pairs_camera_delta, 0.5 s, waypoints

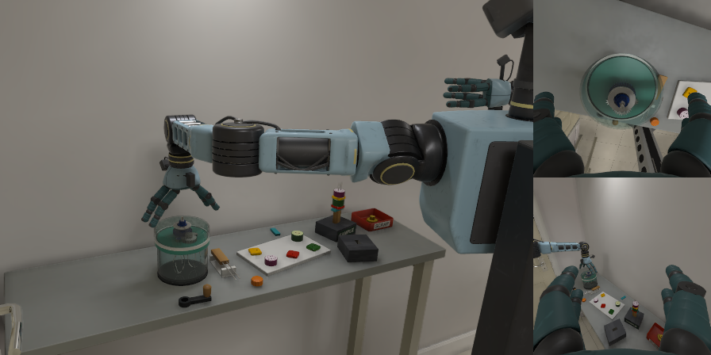R 464 -215 1218, -96 -6 27, 28 -32 91, 112, tips 19 -66 131, 19 66 131, -19 66 131, -19 -66 131. L -209 95 1195, -4 94 33, 76 -18 63, 112, tips 19 87 119, 19 -89 117, -19 -89 117, -19 89 117. Base. Camera 648, 5 -94 -33

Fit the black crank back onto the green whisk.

R: position x=+0 y=+0 z=+0 | L: position x=+13 y=-13 z=-42 rotation rx=+0.5 ry=-17.8 rz=-6.2 thumb thumb_x=+0 thumb_y=-23 thumb_z=+13 index index_x=+0 index_y=+23 index_z=+14 middle middle_x=+0 middle_y=+25 middle_z=+14 ring ring_x=+0 ring_y=-22 ring_z=+14
